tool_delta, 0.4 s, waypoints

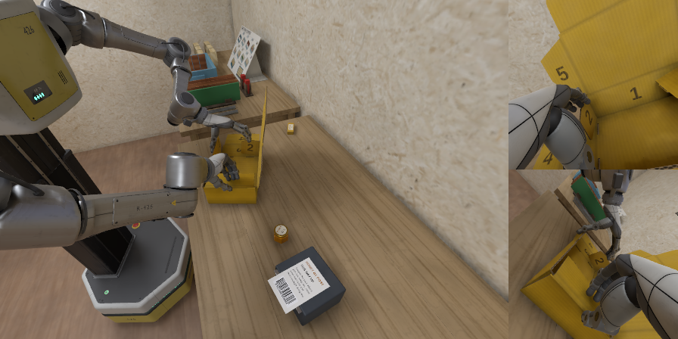R -110 519 521, 38 92 12, 5 -15 99, 23, tips 15 31 134, 25 71 135, 7 70 135, -11 65 132. L -122 540 742, 22 96 -17, -96 19 -19, 104, tips 7 24 126, 25 -125 126, 7 -129 126, -12 -127 123. Base. Camera 614, -4 67 74, 100 6 0

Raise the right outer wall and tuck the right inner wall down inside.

R501498503500500500499t500501499i500497499m500500500r500501500 L507507508509496484500t500500499m499505502 B500500500
